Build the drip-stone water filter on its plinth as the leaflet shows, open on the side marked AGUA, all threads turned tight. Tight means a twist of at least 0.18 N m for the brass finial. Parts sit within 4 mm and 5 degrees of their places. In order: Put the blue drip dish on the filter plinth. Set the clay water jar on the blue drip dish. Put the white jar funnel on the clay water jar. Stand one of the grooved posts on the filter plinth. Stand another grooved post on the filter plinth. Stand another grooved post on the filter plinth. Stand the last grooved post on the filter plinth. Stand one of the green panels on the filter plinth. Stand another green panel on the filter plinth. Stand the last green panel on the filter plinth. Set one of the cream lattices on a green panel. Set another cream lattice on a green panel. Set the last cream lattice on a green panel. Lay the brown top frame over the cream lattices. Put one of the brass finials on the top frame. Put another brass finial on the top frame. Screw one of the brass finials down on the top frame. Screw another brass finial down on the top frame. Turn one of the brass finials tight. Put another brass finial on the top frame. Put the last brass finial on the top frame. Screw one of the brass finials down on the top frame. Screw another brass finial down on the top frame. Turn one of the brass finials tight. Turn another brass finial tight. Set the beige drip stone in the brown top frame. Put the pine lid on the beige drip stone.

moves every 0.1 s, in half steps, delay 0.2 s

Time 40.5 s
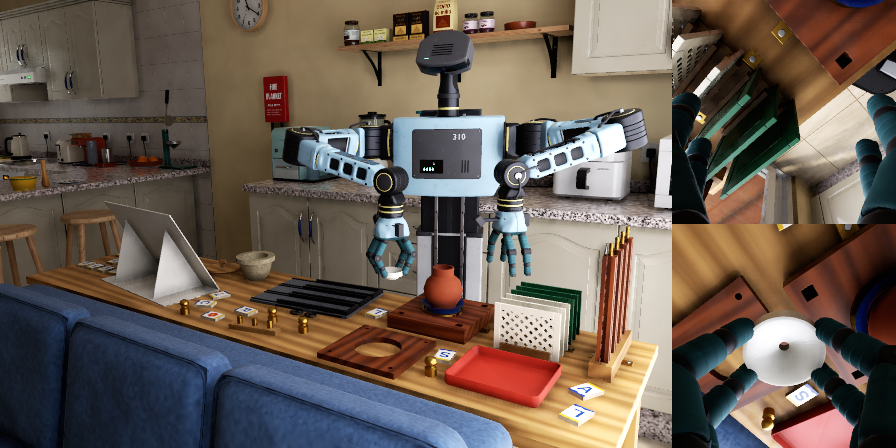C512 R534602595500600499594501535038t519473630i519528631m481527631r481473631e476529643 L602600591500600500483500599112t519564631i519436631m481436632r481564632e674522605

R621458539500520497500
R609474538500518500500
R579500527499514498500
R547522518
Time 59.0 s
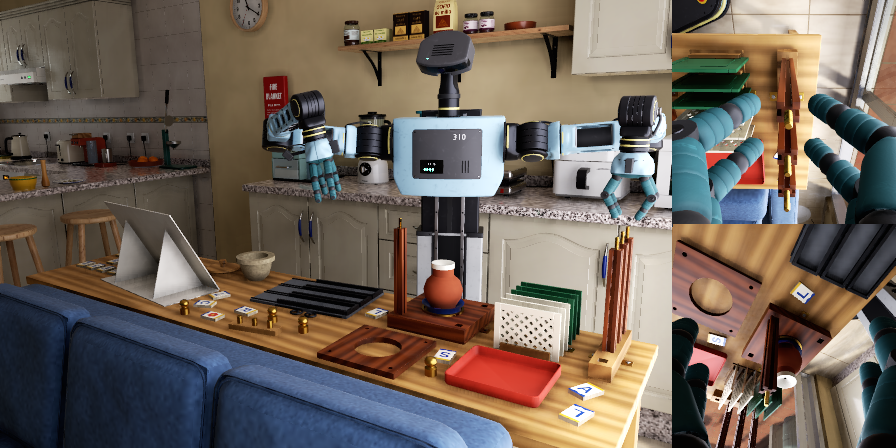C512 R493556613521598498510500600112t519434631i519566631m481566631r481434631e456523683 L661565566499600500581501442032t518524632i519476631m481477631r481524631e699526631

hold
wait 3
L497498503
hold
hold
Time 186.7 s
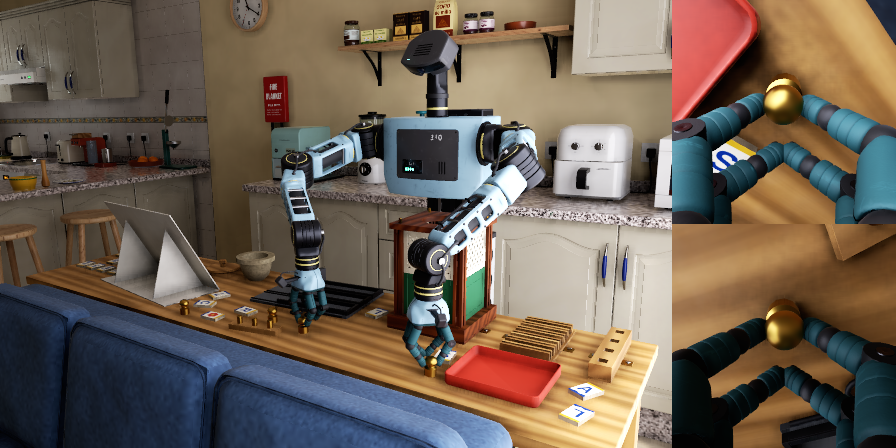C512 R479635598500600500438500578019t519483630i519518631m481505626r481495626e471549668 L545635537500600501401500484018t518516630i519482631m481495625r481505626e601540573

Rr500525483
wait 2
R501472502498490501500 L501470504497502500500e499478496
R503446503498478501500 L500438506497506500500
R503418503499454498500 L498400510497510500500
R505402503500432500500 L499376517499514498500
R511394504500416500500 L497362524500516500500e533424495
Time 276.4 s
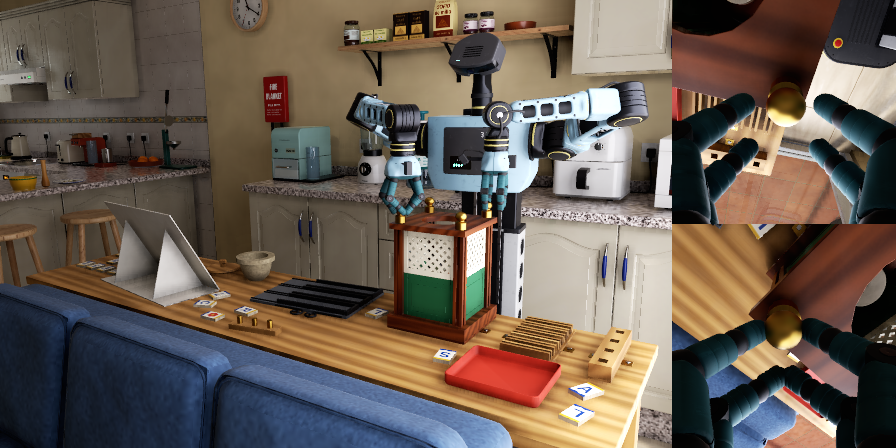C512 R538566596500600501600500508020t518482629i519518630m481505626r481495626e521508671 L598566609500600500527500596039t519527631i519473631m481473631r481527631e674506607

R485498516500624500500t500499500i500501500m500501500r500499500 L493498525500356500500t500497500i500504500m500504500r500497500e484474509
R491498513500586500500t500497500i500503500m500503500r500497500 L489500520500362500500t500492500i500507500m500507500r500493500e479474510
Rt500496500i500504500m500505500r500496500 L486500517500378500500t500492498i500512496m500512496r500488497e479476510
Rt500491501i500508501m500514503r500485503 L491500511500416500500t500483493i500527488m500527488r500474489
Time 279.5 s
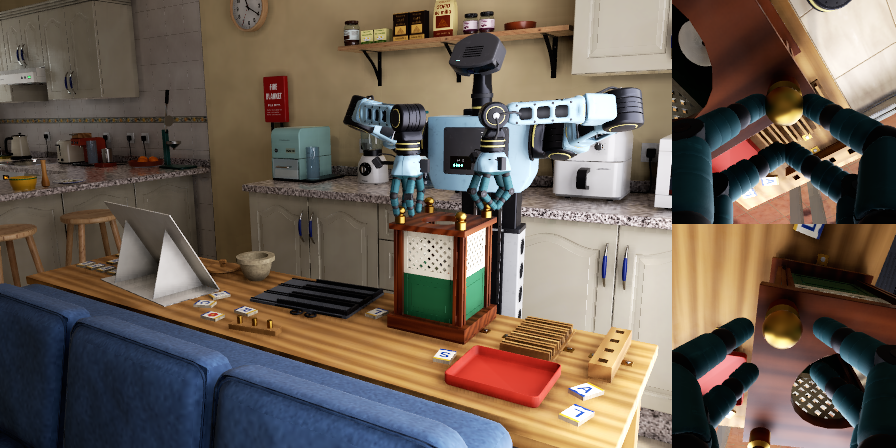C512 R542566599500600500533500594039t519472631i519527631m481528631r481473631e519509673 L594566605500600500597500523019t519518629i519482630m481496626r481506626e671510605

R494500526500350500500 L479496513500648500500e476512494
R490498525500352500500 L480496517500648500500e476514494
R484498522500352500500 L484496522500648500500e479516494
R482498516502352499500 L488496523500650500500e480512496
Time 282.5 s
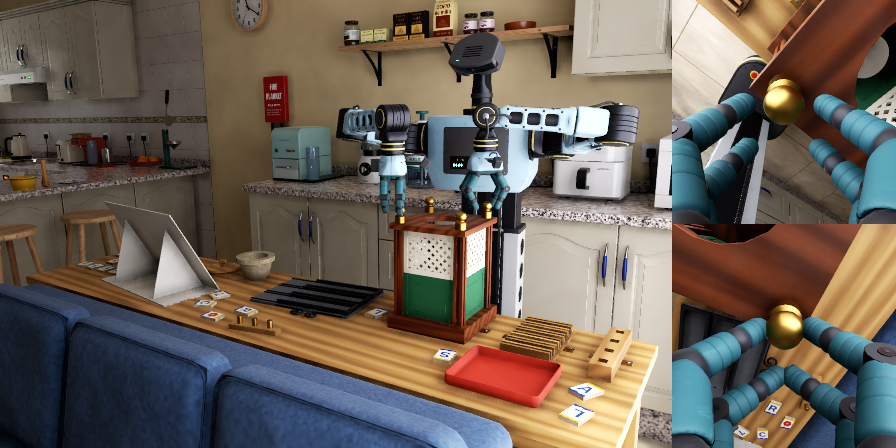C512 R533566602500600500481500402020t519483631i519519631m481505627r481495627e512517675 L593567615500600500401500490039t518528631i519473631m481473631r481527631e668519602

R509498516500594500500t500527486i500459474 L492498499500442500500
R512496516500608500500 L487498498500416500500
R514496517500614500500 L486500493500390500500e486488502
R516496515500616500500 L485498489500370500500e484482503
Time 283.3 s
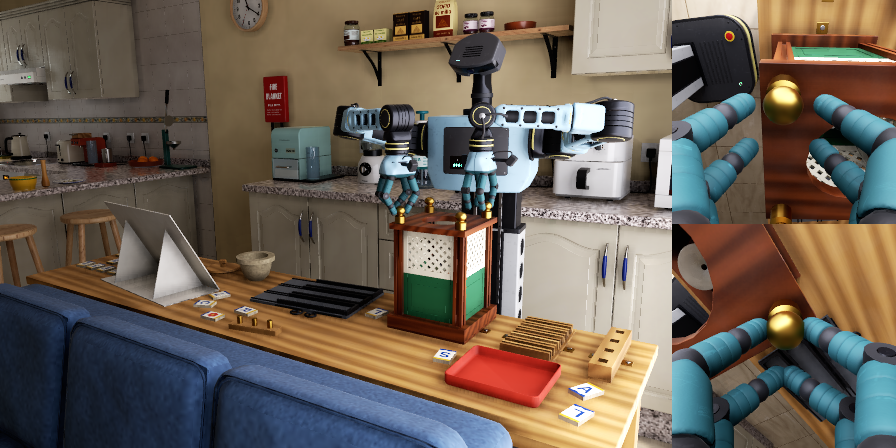C512 R536566605500600500407500462019t518483630i519519631m481505626r481495626e510515677 L589566612500600500442500418039t518528631i519473631m481473631r481527631e665516602

R518496500500608500500 L504498480500356500500e505488503
R517496498497594500500 L508500482500356500500e508490503
R513496500497578500500 L511498482499356498500e511490504
R510496499498564501500 L515498487499356498500e514490504
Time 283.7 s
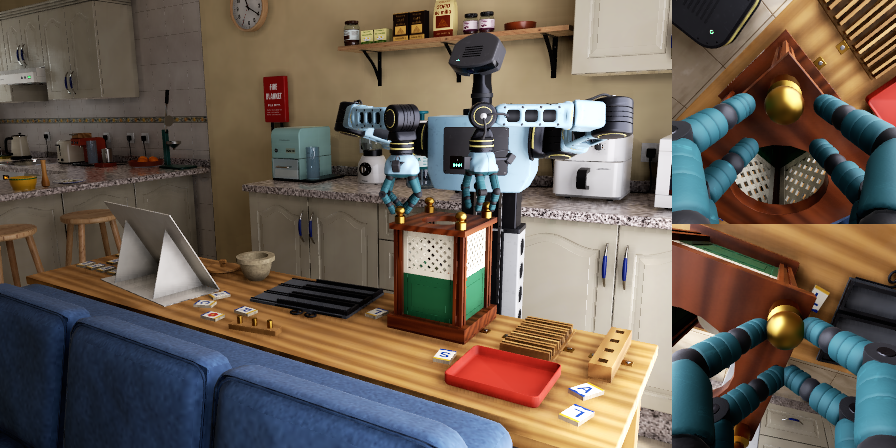C512 R539566605500600501406500534019t518483630i519519631m481505626r481495626e512513677 L589566608500600501532501405039t518528631i519473631m481473631r481527631e665514602

R509496498500556500500 L519498489500358500500e517490504
R509496498500554500500 L522498494500358500500e520490504
R509496498500554500500 L524498498500358500500e521488506
R507496496500552500500 L524498503500356500500e519486507
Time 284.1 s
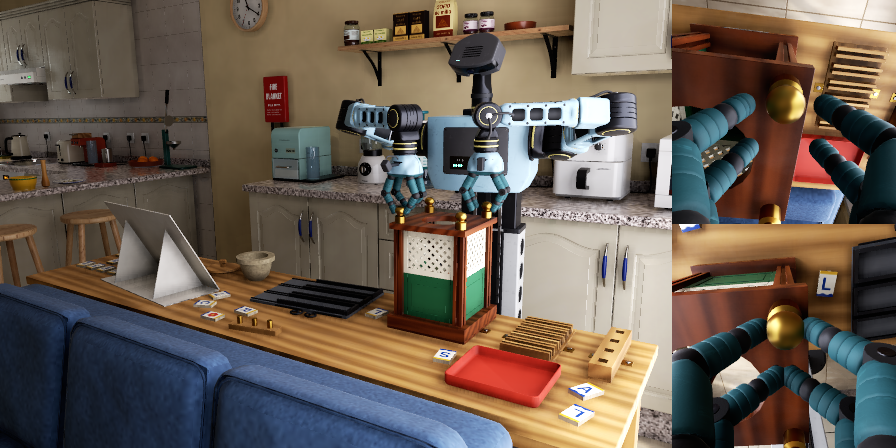C512 R541566604500600500423500563019t518483630i519519631m481505626r481495626e513512676 L591566606500600500587500451039t518528631i519473631m481473631r481527631e667512603

R506496498500552500500 L523500509500356500500e519486507
R506496498498552501500 L522498513500356500500e518484508
R505496496498554501500 L520498517500356500500
R505496496498554501500 L516498518500356500500
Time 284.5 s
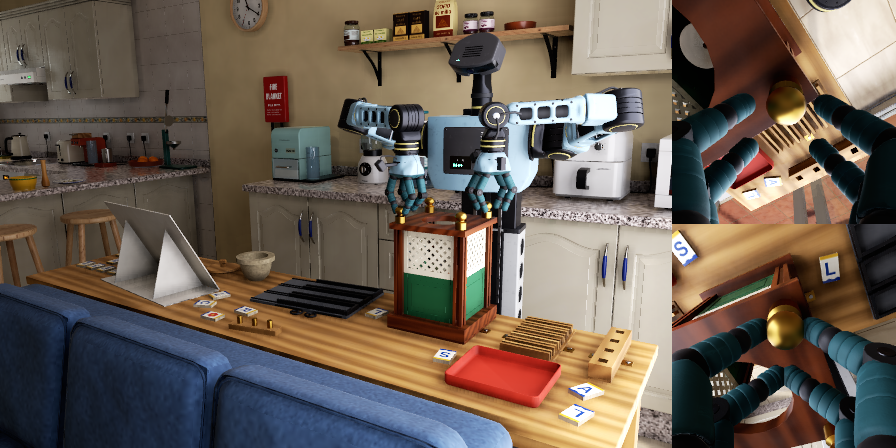C512 R542566603500600501449500586019t518483630i519519631m481505626r481495626e514511675 L595566606500600500591500541039t518528631i519473631m481473631r481527631e671510605

R505496496500554500500 L514498522500356500500
R505496496500552500500 L510498523500356500500t500498499i500504499m500504499r500496499e502480509
R503496495500552500500i499459474 L504498526500358500500t500490497i500515496m500516495r500485496e498474510
R503496495498552501500i499459474 L498498525500362500500t500497499i500505499m500506498r500495499e492472509
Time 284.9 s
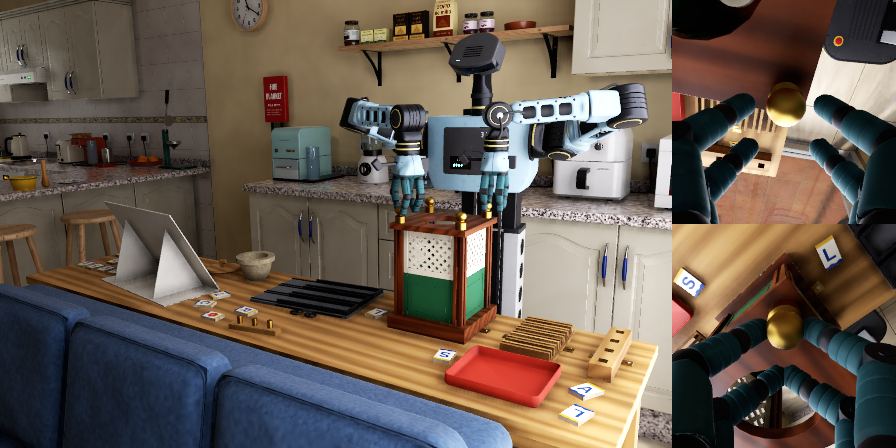C512 R542566602500600500478500598019t518483630i519519631m481505626r481495626e516511674 L598566608500600500531500595039t518528631i519473631m481473631r481527631e674508606

R502496496498554501500i499459474 L497498524500368500500t500489497i500516495m500516495r500484495e488476508
R502496496498554501500i499459474 L496498520502394499500t500501501i500500501m500499501r500501501e488482505
R500496494500554500500i499459474 L498498513500436500500t500499501i500505500m500502501r500497501
R500496494500554500500i498459474 L501498507500472500500t500501501i500503500m500497502r500502502
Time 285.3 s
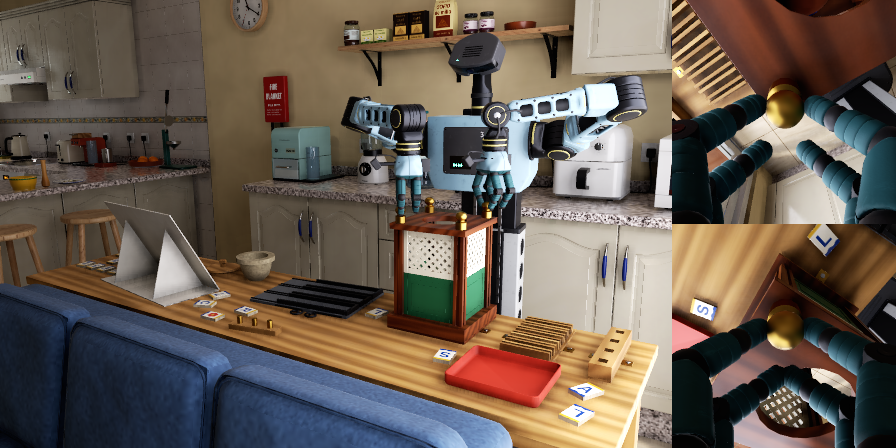C512 R542566601500600500509500600019t518483630i519519631m481505626r481495626e517510673 L597566612500600500454500589022t518520629i519481629m481486628r481514628e674503608

R499496496500554500500i498459474 Lt500498500m500500501
R499496496500554500500i498459474 Lt500499500i500502500m500499501r500502501
R499496496500552500500i498459474 L501500504t500500501i500501500m500498501r500502501
R499496496500554500500i498459474 Lm500497501r500503501
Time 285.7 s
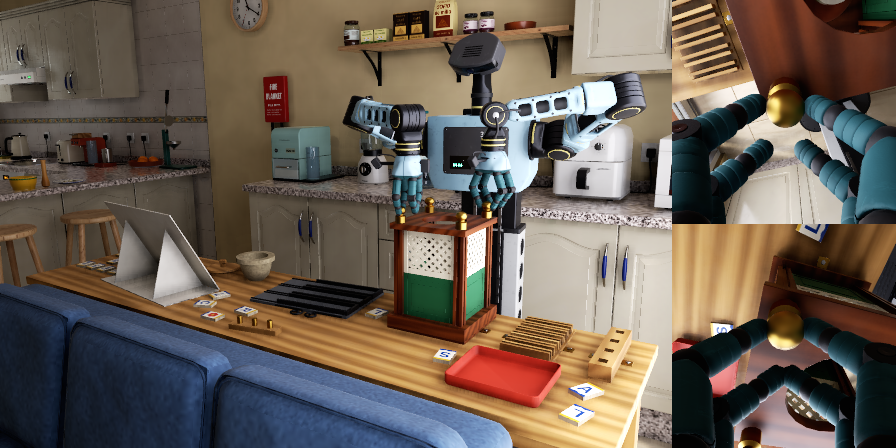C512 R542566599500600500539500592019t518483630i519519631m481505626r481495626e518510673 L597566613500600500438500578024t518521630i519481630m481484629r481516630e673502608

R499496496498554501500i498459474 Lt500501500i500501500
R497496497498548501500t501527486i498459474 Li500501500r500502500
R503498503500500500500i498459474 Lt500502501i500496501m500494501r500505501
Ri498459474 Lt500502501i500495501
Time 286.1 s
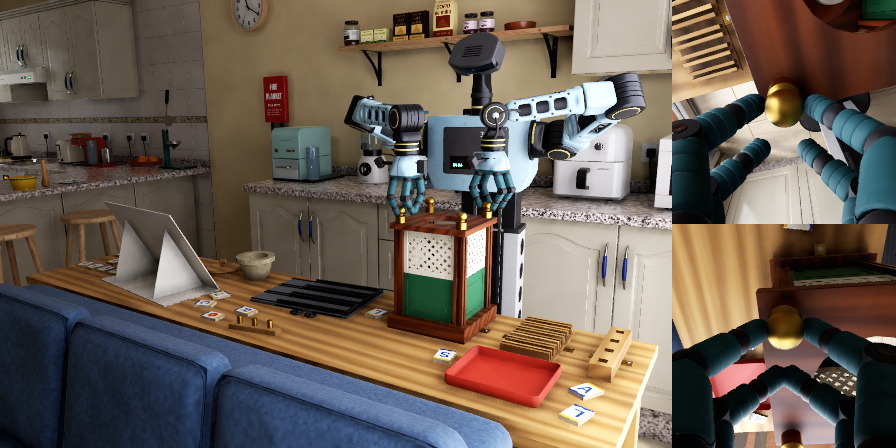C512 R541566598500600500562500578019t518483630i519518631m481505626r481495626e519509672 L597566613500600500438500578025t518521631i519480631m481482630r481518631e673502608

Ri498459474
Ri498459474 Li500499500r500502500
Ri498459474
Ri498459474 Lt500498500i500502500m500502500r500498500
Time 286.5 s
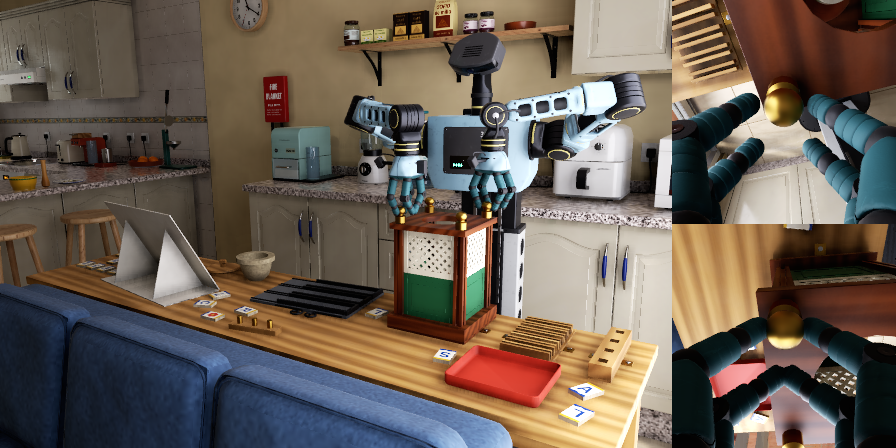C512 R541566598500600500563500578019t519483630i519518631m481505626r481495626e520510672 L597566613500600500438500578032t518523632i519476632m481477631r481523631e673502608

R501498504500506500500i498459474 Lt500494500i500506500m500505500r500495500
R501498502498514501500i498459474 Lm500505500r500495500
R501498502498522501500i498459474 Lt500494500i500506500m500505500r500495500
R501498502500528500500i498460474 L503498503t500498499i500502499m500501499r500499499
R501498502500524500500i498460474 Lt500489495i500518493m500515494r500485494
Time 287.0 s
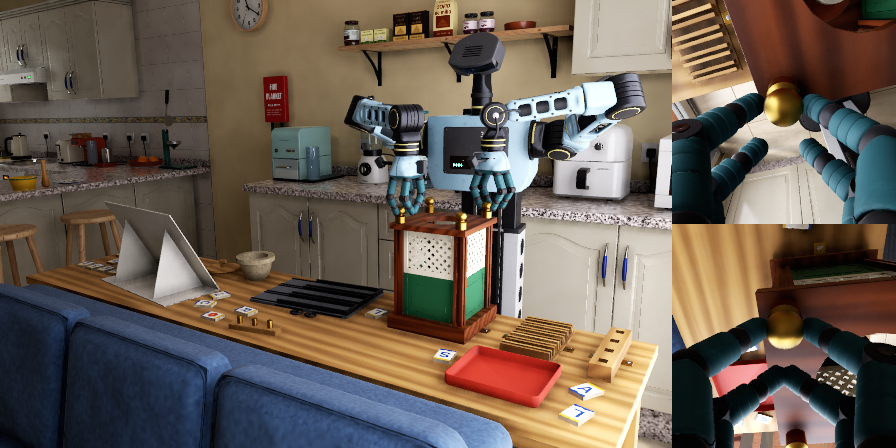C512 R541566598500600500566500575019t519483630i519518631m481505626r481495626e519510672 L597566613500600500438500578023t518519632i519480632m481481631r481519631e673502608

Ri498460474 Lt500481491i500530485m500527487r500473487
Ri498460474 Lt500479490i500533483m500527485r500473485
Ri498460474 Lt500479491m500518490r500482490
Ri498460474 Lt500480492i500531485m500515492r500485492
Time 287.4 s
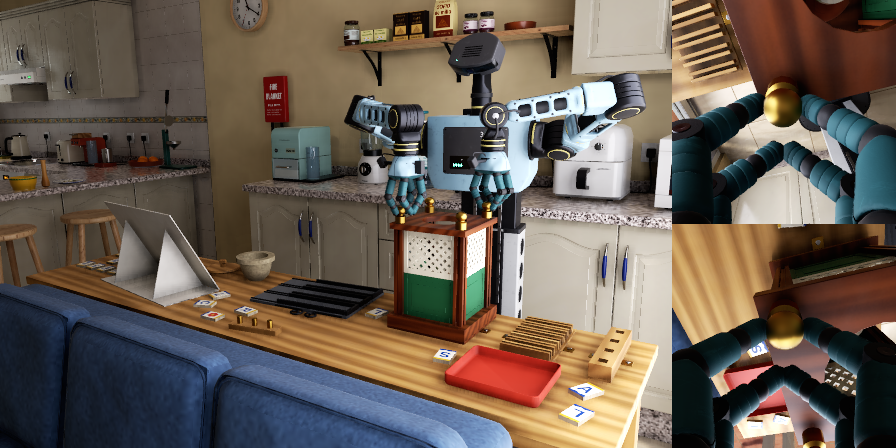C512 R541566597500600500574500567019t519483630i519518631m481505626r481495626e520509672 L597567613500600500438500578020t518517630i519481631m481494626r481505626e673502608

Ri498460474 Lt500481493i500529486m500514493r500486493
Ri498460474 Lt500482492m500513493r500487493
Ri498460474 Lt500483493i500527488m500512494r500488494
Ri498460474 L504494502t500484494i500526489m500511495r500489495
Ri498460474 Lt500485494i500525489m500510495r500490495
Ri498460474 Li500524489m500509495r500491495
Ri498460474 Lt500486495i500523491m500508496r500492496
Ri498460474 Li500522491m500507496r500493496
Ri498460474 Lm500507497
Ri498460474 Lt500487495i500521491m500506497r500494497
R503498503500502500500i498460474 Li500520492
R503498503500506500500i498460474 Lm500505497r500495497
R503498503500510500500i497460474
R503498503500512500500i497459474 Lt500488495
R503498503500512500500i497460474
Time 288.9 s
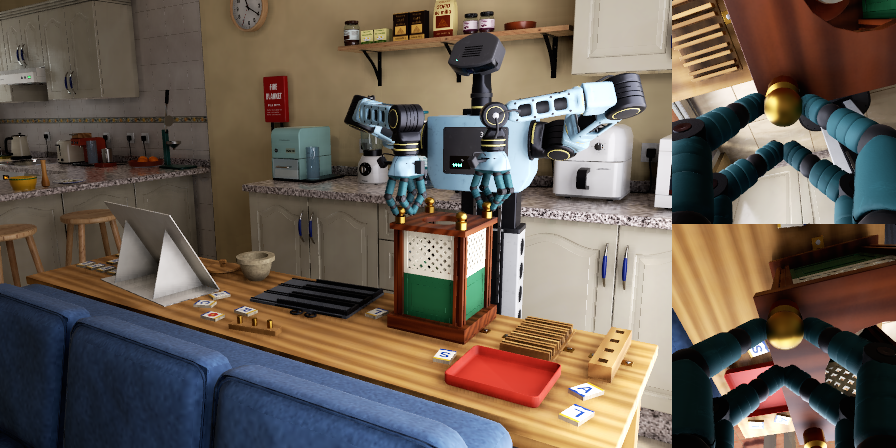C512 R541566597500600500575500566019t518483630i519518631m481505626r481495626e520509672 L597566613500600500438500578020t518517631i519481631m481494627r481506627e673502608

Ri497460474 Lt500487495i500521491m500506497r500493497
Ri497460474 Lt500485495i500522491m500508497r500492497
Ri497460474 Lt500485494i500523490m500509496r500491496
Ri497460473
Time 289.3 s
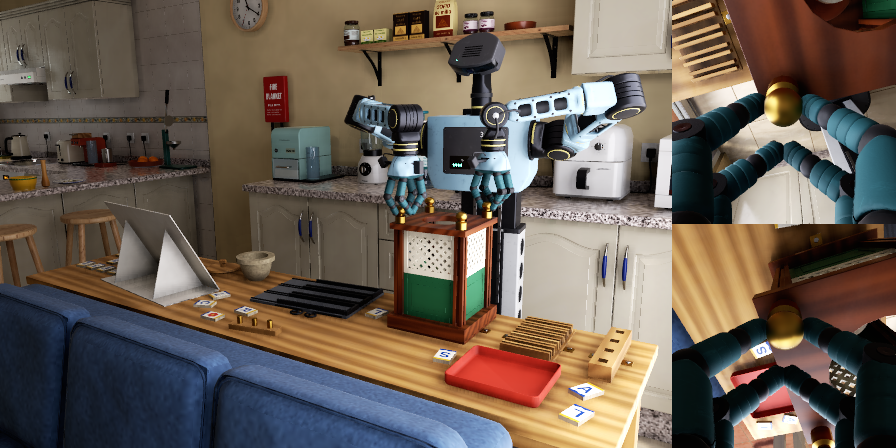C512 R540566597500600500579500562019t518483630i519518631m481505626r481495626e520509672 L597566613500600500438500578020t518518631i519481631m481494627r481506627e673502608

Ri497460473 Lm500508496r500492496
Rt501526487i498461475m500476483r500524483 Lt500486495i500522491m500507497r500493497
R504496505500498500500t500513495i498479491m500488493r500512493 L504496502498516501500t500478490i500533482m500518489r500482489
R505496506500490500500t500499500i500501500m500501500r500499500 L507496496498544501500t500473485i500540474m500525482r500475482
R505496506500484500500t500498500i500502500m500502500r500498500 L508496491500578500500t500472486i500541474m500526482r500474482
R505496506500484500500t500497500i500504500m500504500r500496500 L508496485500606500500t500472486i500542473m500526482r500474482e506520492
R504498505500488500500t500491500i500510500m500514502r500486502 L506496482500622500500e506520492
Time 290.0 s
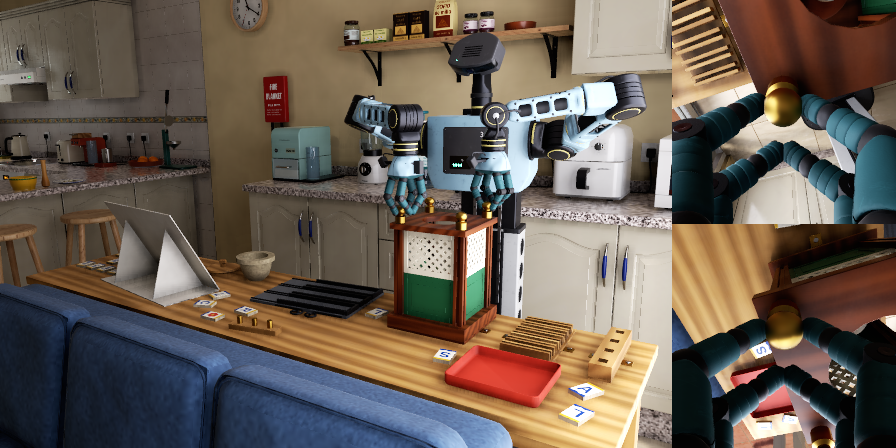C512 R541566597500600500578500563021t518482631i519519631m481506627r481494627e520509672 L597566613500600500445500583019t518517631i519482631m481495627r481505627e673503608

Rt500490500i500508500m500516503r500484503 L503496482500630503500e502520493
Ri500504500m500514503r500486503 L498496483498634501500e499518493
Rt500499500m500509502r500491502 L493496482498636501500e493518492
Rt500502500m500506501r500494501 L490496485500628500500e489518491
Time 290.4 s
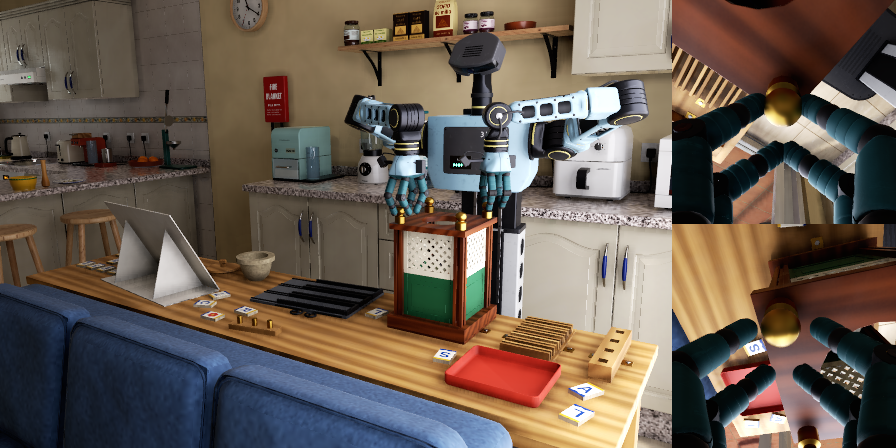C512 R541566598500600500573500569038t518473631i519527631m481517629r481483629e520509672 L598567610500600500507500600019t518517631i519482631m481495627r481505627e674506606

L490494488500616500500e488516492
L489494491500596500500e486512493
L490494495500578500500e490508495
L490496498501564502500e492504497
